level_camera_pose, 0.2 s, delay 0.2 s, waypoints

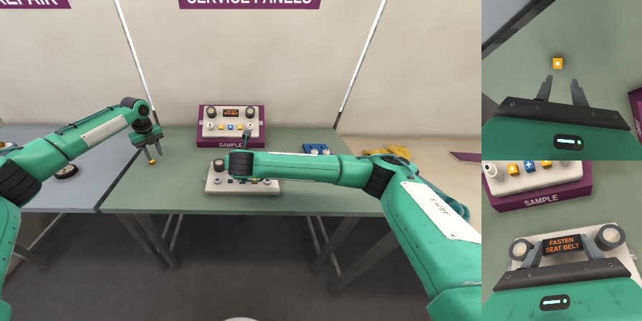R 4 448 520, 1 63 77, 100 0 -1, 77. L -370 460 581, 1 100 -1, 66 0 75, 38. Base. Head 0 40. Camera 514, 0 65 76, 100 0 0
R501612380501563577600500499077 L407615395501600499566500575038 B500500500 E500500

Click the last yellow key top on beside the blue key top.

R501612380501564577600500499067 L400620397500600499555500583038 E499500
